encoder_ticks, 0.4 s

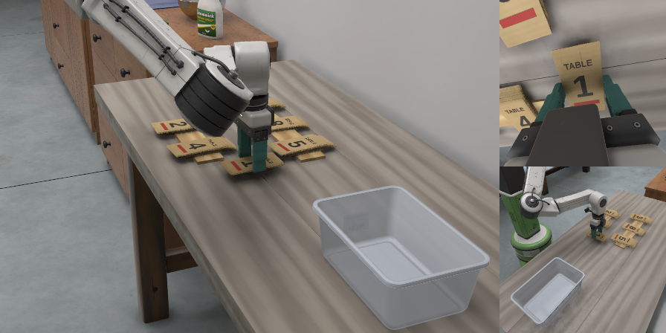R joints 68 63 -121 131 50 -87 71, 675 -4 836, 0 0 -100, 0 -100 0, 66. Torso joints 485. Base. Camera 113 -1282 1498, 36 82 -44, 92 -40 0
2819,2764,674,3535,2614,1058,2859,66,485,0,0,2048

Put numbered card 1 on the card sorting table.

2840,2759,649,3504,2597,1084,2828,81,485,0,0,2048
